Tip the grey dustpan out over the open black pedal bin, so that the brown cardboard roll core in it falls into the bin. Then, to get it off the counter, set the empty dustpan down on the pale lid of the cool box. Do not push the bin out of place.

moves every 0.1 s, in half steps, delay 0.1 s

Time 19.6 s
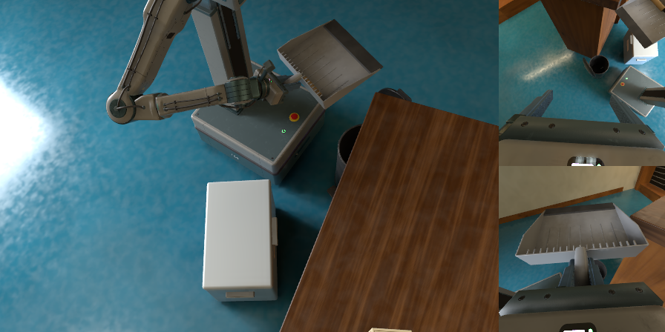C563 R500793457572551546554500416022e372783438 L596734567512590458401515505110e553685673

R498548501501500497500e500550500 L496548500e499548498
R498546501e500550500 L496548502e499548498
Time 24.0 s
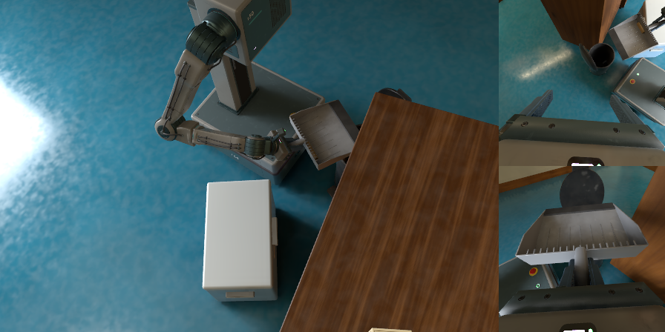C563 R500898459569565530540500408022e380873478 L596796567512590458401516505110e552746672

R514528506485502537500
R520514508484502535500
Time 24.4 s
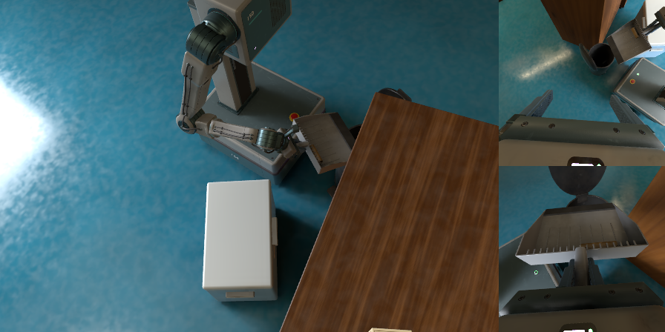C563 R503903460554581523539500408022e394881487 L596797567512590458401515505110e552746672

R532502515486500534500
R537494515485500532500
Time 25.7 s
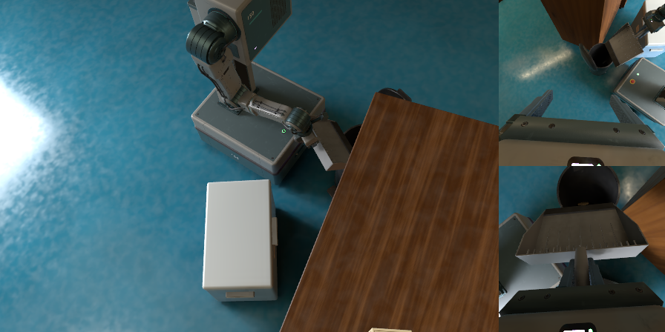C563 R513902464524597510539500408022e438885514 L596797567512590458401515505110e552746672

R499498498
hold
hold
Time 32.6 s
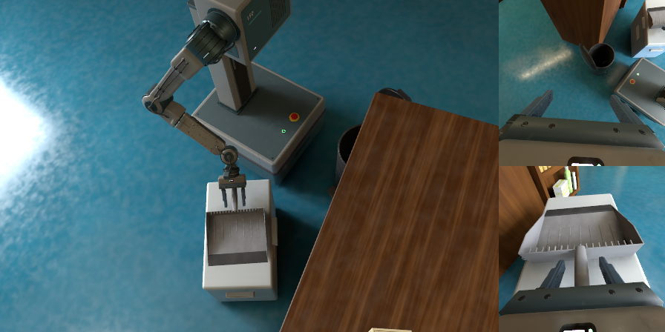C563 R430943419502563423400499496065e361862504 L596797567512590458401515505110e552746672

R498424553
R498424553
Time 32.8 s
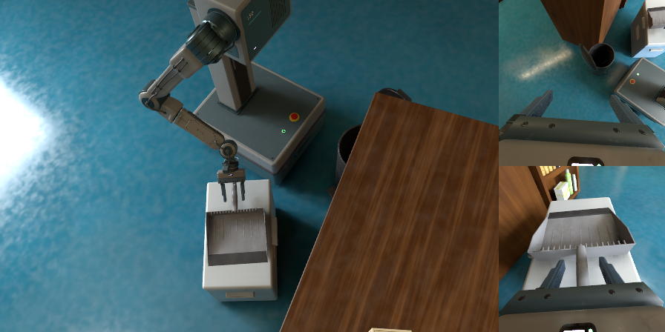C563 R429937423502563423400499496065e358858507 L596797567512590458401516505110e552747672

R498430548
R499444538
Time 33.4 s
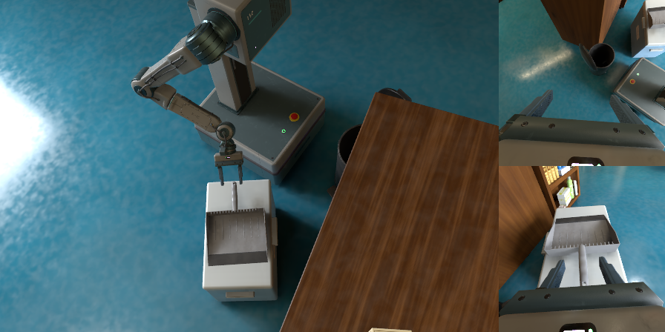C563 R429923433502563423400499496065e355853515 L596797567512590458401516505110e552747672

hold
hold
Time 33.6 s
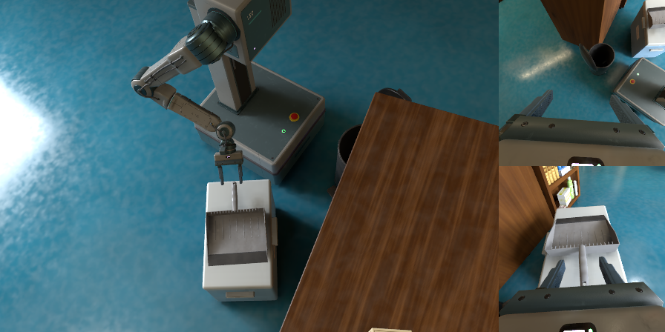C563 R429923433502563423400499496065e355853515 L596797567512590458401516505110e552747672

hold
hold
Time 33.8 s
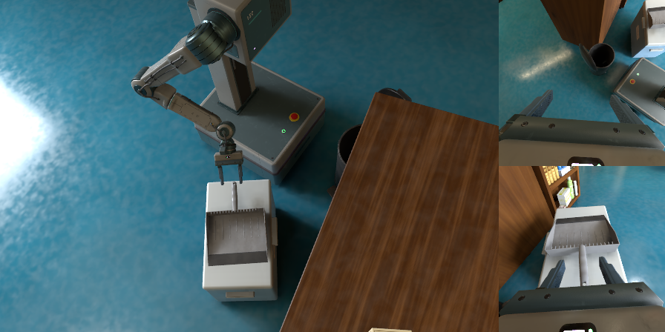C563 R429923433502563423400499496065e355853515 L596797567512590458401516505110e552746672

hold
hold
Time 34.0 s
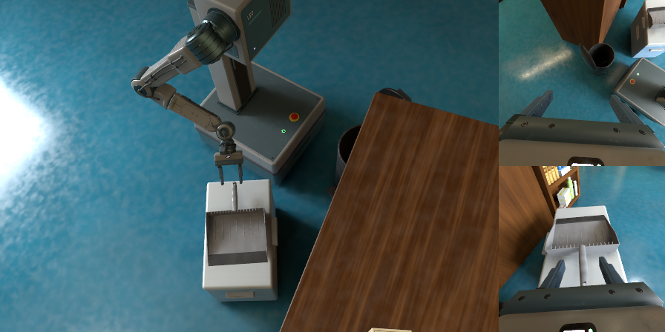C563 R429923433502563423400499496065e355853515 L596797567512590458401516505110e552746672

hold
hold
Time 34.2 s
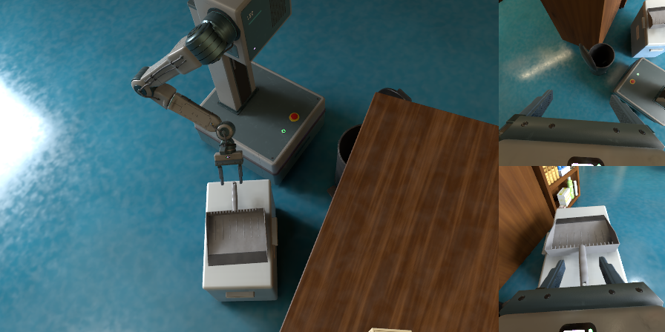C563 R429923433502563423400499496065e355853515 L596797567512590458401516505110e552746672

hold
hold
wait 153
done
